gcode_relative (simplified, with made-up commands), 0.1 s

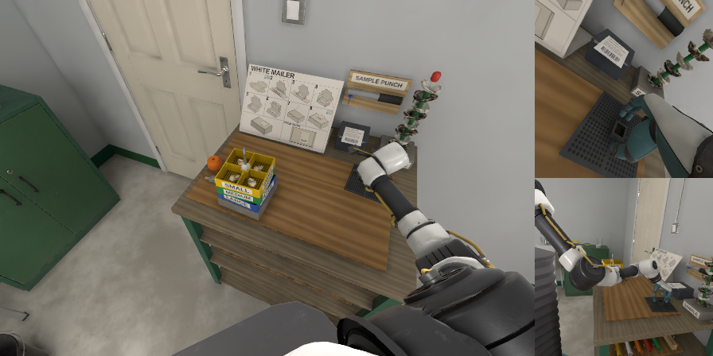R 428 -606 41, 0 0 -100, 62 -79 0, 50, tips 15 14 124, 24 79 125, 6 79 125, -10 40 66, -22 39 60. Base. Head -24 49. Camera 62 -38 694, 60 -26 -76, -41 -91 0

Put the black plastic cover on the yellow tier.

G91 G1 X-0.3 Y-0.1 Z-0.7 A0.0 B0.0 C0.0 S43.0
M100 (thumb) 0.0 1.6 0.0
M100 (index) 0.0 -1.9 0.0
M100 (middle) 0.0 -1.9 0.0
